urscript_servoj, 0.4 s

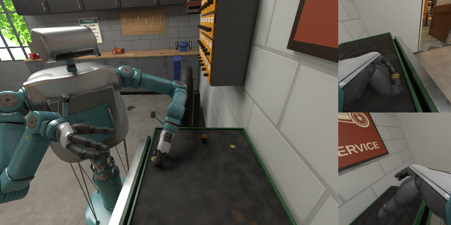R joints 47 20 -33 133 8 -74 103, 524 -43 1197, 51 81 -28, 86 -47 21, 96, tips 15 -12 123, 21 106 124, 4 106 125. L joints 62 54 -64 109 -92 51 -161, 457 124 957, -28 -41 -87, -82 57 0, 12, tips 17 -27 106, 18 -64 108, 6 -44 74. Torso joints 312. Camera 898 -126 1460, -69 54 -49, 64 77 -5
servoj([0.8275, 0.3572, -0.5811, 2.3242, 0.1369, -1.2911, 1.7966]) # right
rq_move(0) # right
set_thumb([0.015, -0.012, 0.123]) # right
set_index([0.021, 0.106, 0.124]) # right
set_middle([0.004, 0.106, 0.125]) # right
servoj([1.0885, 0.9424, -1.1088, 1.9053, -1.6075, 0.8826, -2.8035]) # left
rq_move(224) # left
set_thumb([0.017, -0.027, 0.106]) # left
set_index([0.018, -0.064, 0.108]) # left
set_middle([0.006, -0.044, 0.074]) # left
set_torso([0.312])

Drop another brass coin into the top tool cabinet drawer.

servoj([1.0966, 0.9453, -1.1040, 1.9119, -1.6029, 0.8920, -2.7959]) # left
rq_move(234) # left
set_thumb([0.018, -0.029, 0.105]) # left
set_index([0.018, -0.060, 0.107]) # left
set_middle([0.006, -0.044, 0.069]) # left
